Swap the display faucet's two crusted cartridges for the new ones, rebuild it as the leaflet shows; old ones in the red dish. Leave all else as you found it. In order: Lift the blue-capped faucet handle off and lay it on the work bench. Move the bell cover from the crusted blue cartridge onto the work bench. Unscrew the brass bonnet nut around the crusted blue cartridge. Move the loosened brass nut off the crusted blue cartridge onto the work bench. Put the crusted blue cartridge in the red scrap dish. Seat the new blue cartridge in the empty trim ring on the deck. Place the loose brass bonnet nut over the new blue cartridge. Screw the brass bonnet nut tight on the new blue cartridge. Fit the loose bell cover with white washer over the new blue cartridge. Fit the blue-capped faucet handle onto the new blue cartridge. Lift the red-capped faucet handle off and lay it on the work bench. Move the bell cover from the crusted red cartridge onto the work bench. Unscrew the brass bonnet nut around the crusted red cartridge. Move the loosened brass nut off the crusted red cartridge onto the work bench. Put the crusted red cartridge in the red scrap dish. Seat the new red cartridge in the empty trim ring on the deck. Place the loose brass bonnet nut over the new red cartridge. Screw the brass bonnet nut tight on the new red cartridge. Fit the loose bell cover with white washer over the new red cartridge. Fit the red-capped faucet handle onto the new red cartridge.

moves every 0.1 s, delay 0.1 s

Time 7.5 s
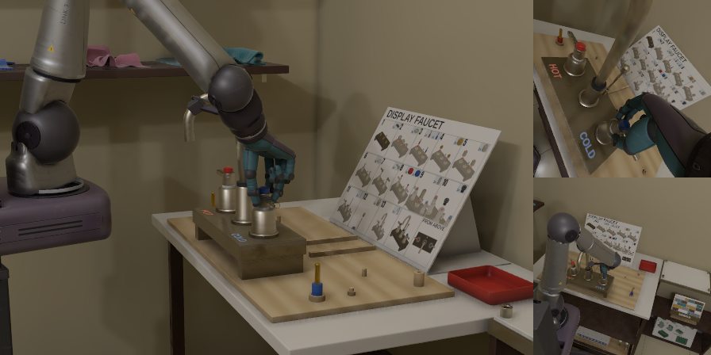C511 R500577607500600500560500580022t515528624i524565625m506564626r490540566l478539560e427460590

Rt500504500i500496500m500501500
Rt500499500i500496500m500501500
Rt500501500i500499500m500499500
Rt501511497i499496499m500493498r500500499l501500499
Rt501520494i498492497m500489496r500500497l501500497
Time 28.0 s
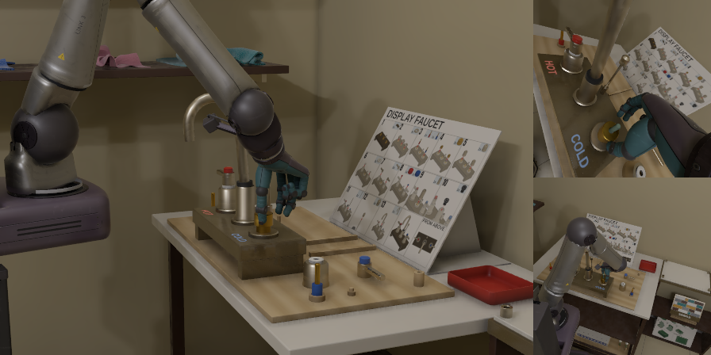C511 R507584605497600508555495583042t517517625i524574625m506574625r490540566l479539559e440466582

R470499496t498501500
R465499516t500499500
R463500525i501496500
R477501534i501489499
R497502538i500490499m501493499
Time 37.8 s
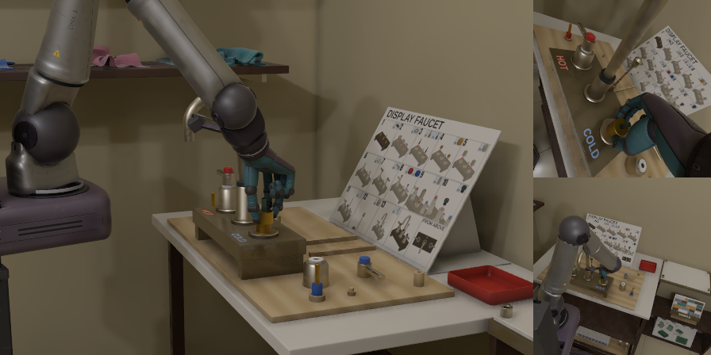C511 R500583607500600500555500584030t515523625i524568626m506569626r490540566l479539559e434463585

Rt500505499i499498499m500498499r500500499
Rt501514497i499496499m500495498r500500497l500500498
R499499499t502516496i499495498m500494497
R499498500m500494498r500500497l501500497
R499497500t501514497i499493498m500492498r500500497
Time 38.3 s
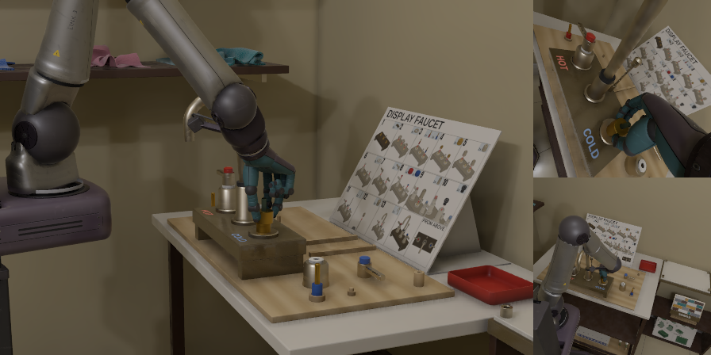C511 R500583607500600500555500584027t515526624i524568625m506569625r490540563l479539557e433463585

R499497500i499492498r500500497l501500498
R499497500r500500497l500500498
R500495499
R499490499t501515496m499492497r500500497l500500498
R499484500t501516496l500501498
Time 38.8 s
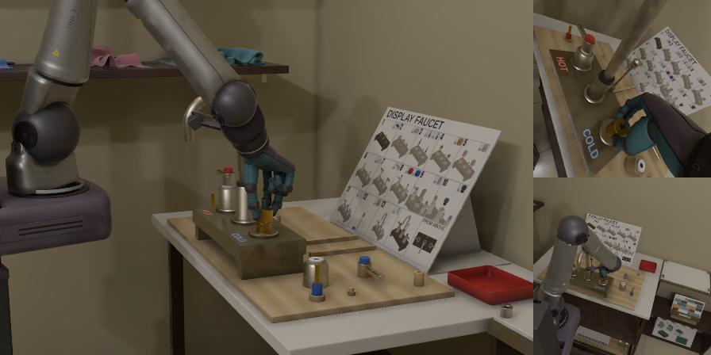C511 R500582607500600500555500584027t515525624i524567625m506568625r490540559l479539554e432462586

R499477500r500501498l500501498
R499472500t501518495i498491498m500491497
R500470499t502520494m500490496r500501499l500501499
R499472495r499501499l500501499
R500476487i499490497
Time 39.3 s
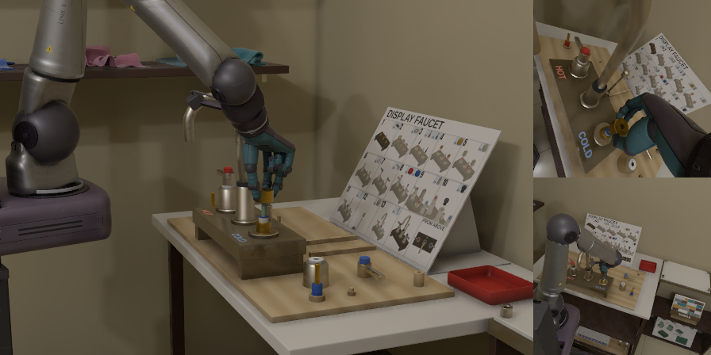C511 R500571607500600500555500584026t515526624i524567625m506568625r490541557l478541552e424459590

R501487474500501500500t501519495r500501499l500501499
R502502460
R502518451500502500500
R503531449500502500500r499501499
R502541453500503500500
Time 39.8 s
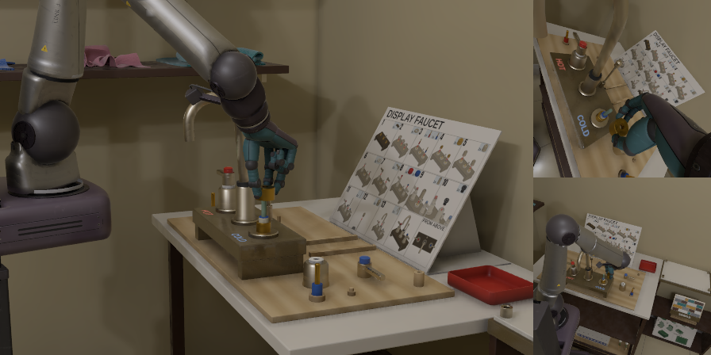C511 R501572592500600500556500583026t515525624i524566625m506568625r490542556l478542551e427461586

R502548459500503500500
R501553466500503500500
R500557474500503500500
R500555482e536527469
R499548490
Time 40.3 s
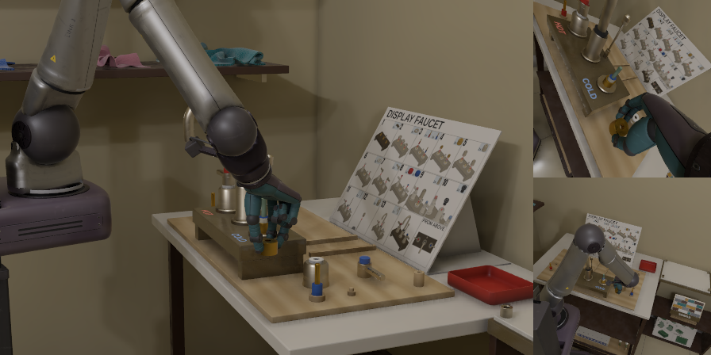C511 R502595578500600501560500580026t515525624i524566625m506568625r489543556l478542551e443470571

R499536495499501500500
R499525498
R499515500
hold
hold
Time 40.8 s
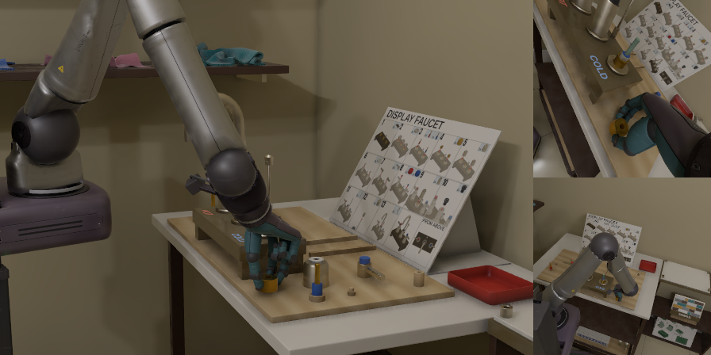C511 R502606577500600500560500580026t515525624i524566625m506568625r489543556l478542551e449476565

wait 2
Rt501510498i499495499m500495499
Rt500501500i500499500m500499500
Rt500498500i500502500m500502500
Rt500496500i500504500m500504500
Rt500492500i500510500m500509500r500499502l500499501
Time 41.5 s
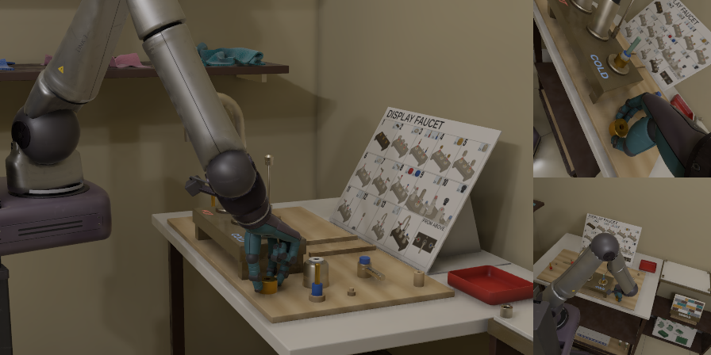C511 R502606577500600500560500580032t515522624i524569625m506570625r489543556l478542551e449476565

Rm500508500r500498506l501497503
Rt500496500i499506500r500499505l501498506
Rl501498505
Rr500500502l500500502
Rr500500502l500500502
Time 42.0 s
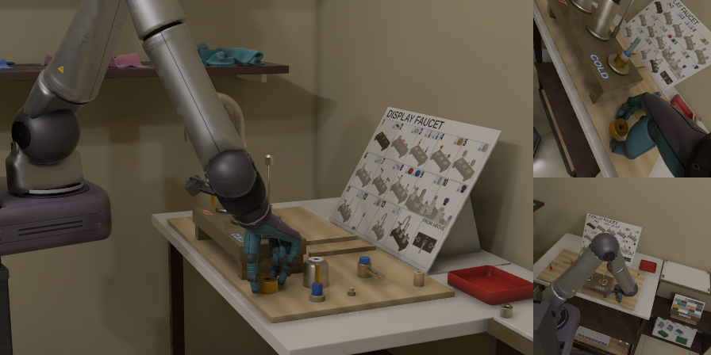C511 R502606577500600500560500580047t515516624i523578625m506578625r490541563l478539557e449476565

hold
Rr500500502
R499495500r500500502l501500502
R499485500r500500502
R499470501
R499453504r500499501
R499442512
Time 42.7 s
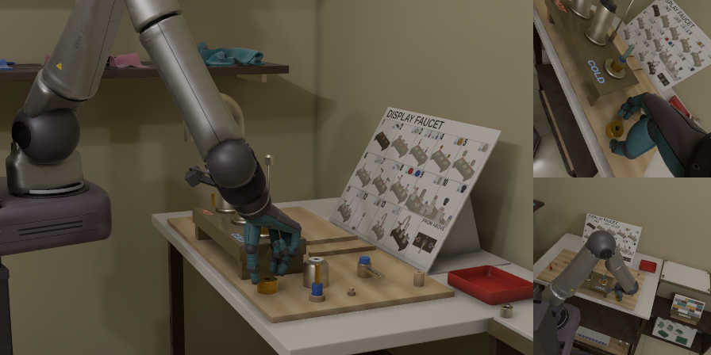C511 R502595577500600500560500580047t515516624i523578625m506578625r490540566l479539559e445472570

R498437521
R497440532
R496446542
R496456552
R496468559
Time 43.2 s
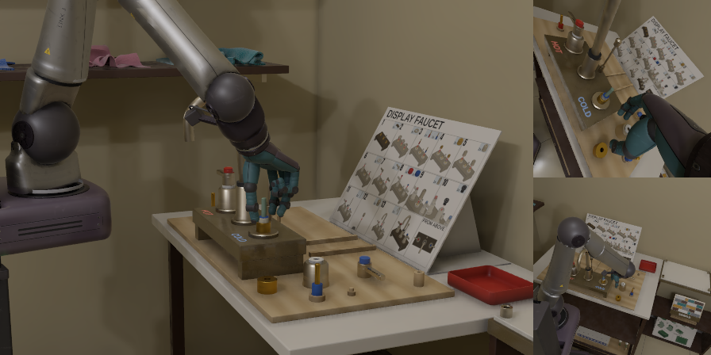C511 R501574590500600500560500580047t515516624i523578625m506578625r490540566l479539560e428461586

R496482555
R497496543
R498504526
R499505513
hold
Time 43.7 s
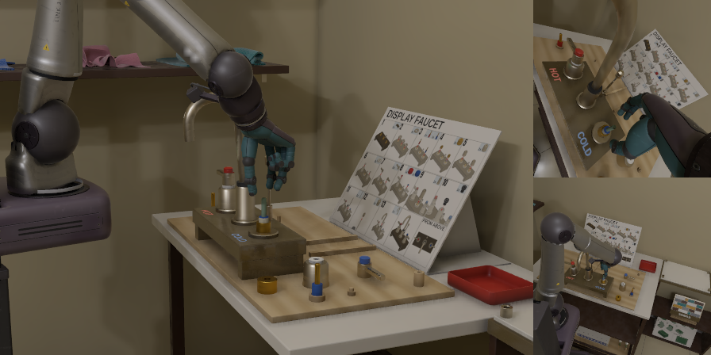C511 R500571607500600500560501580047t515516624i523578625m506578625r490540566l479539560e423459591

R499500501
hold
hold
R500508499t500505500i500495500m501495500
R500518499
R500528499t500505500i500495500m500495500
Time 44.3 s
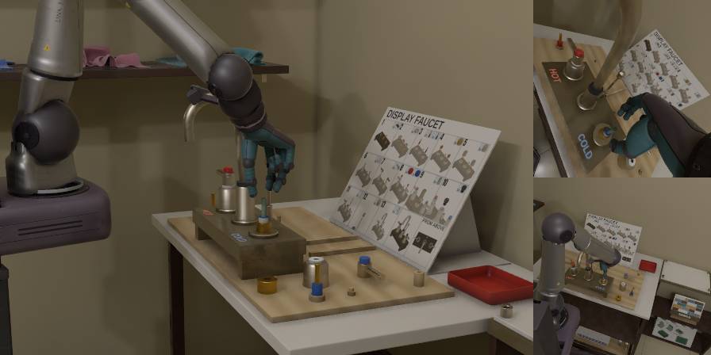C511 R500573607500600500560500580040t515519624i523574625m507574625r490540566l479539560e425459590

R500533499t500504500i500495500m500495500
R500529499t500504500i500495500m500495500
R499521499t500504500i500495500m500495500
R499511500t500505500i500495500m500495500
Rt500505500i500495500m500495500
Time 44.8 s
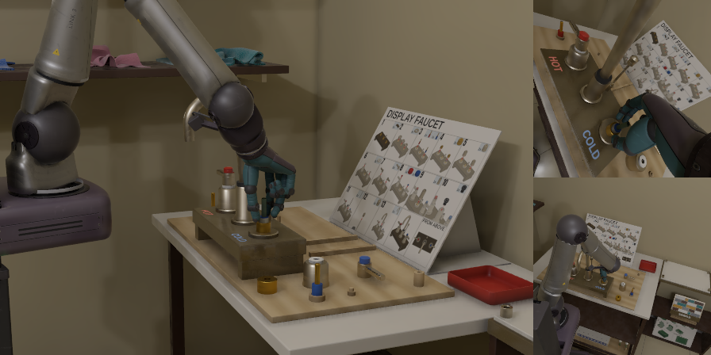C511 R500584607500600500560500580026t515525625i523566625m506566625r490540566l479539560e433462586

R499501500t500505500i500495500m500495500
Rt500505500i500495500m500495500
Rt500505500i500495500m500495500
Rt500505500i500495500m500494500
Rt500501500i500495500m500497500
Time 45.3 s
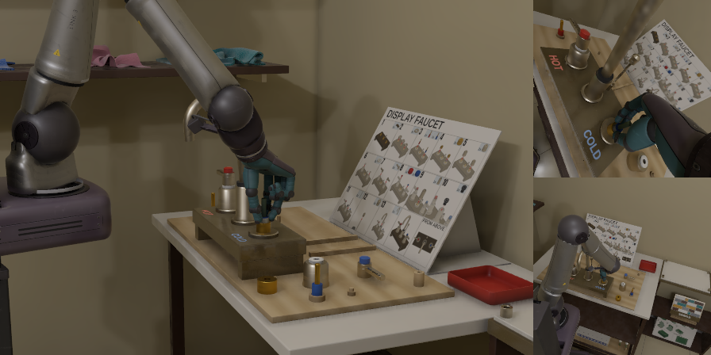C511 R500584607500600500560500580013t515532625i524559626m506559626r490540566l479539560e433462586

Rt500503499i500499499m500498499
Rt501508498i499498499m500497498r500500499l500500499
Rt501513496i499496498m499495497r500500497l500500497
Rt501513496i499495498l501500497
R499499500i499493498m500494497r500500497
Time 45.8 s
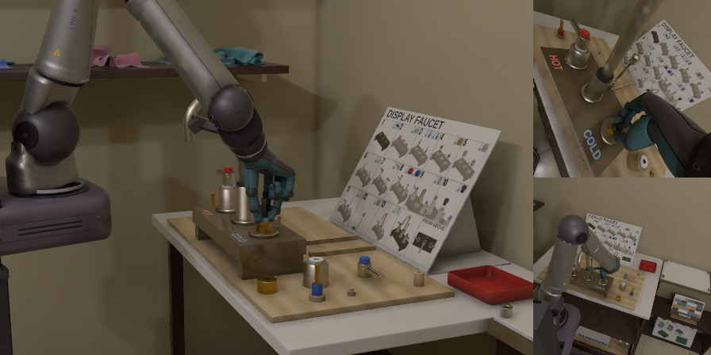C511 R500584607500600500560500580010t515533624i524559625m506559625r490540563l479539557e433463586

R499494500r500500497l501501498
R499488500l500500498
R499482500r500500497l500500498
R501479499r500501497l500500498
R511481497500501500500
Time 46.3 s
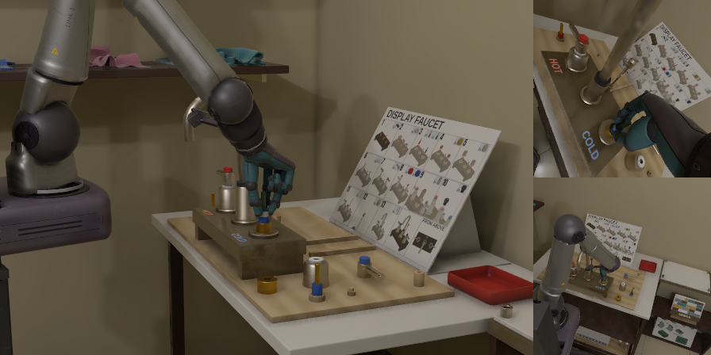C511 R500580607500600500560500580010t515533624i524558626m507559625r490540559l479540554e430461588

R524486495500503500500m499494498r500501498l500501498
R541493492500509500500
R554499489500515500500
R563504487500520499500r500501499l500501499
R566507487500522499500
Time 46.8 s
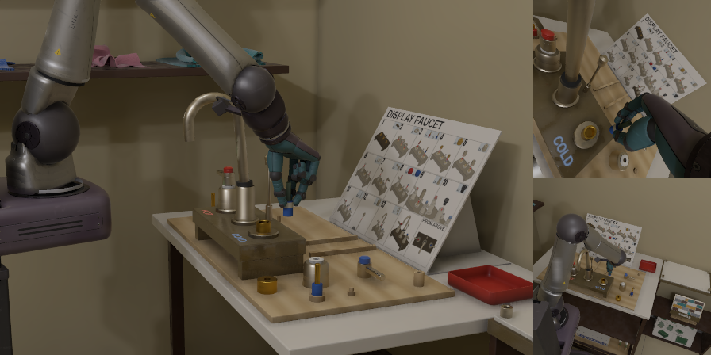C511 R517577604500600500571500571010t515533624i524558626m506558626r490541557l478541552e437464587

R566509487500522499500
R566510487500523499500r500501499
R566511487500523499500
R566512487500523499500
R566512487500522499500
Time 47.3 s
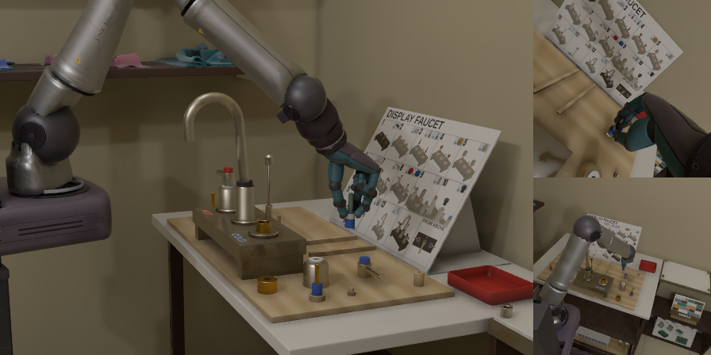C511 R547582598499600500591500541010t515533624i524558626m506558626r490542556l478541551e455473590

R566513487500522499500
R565514487500523499500
R565515487500523499500
R565516487499523499500
R565517488499522499500
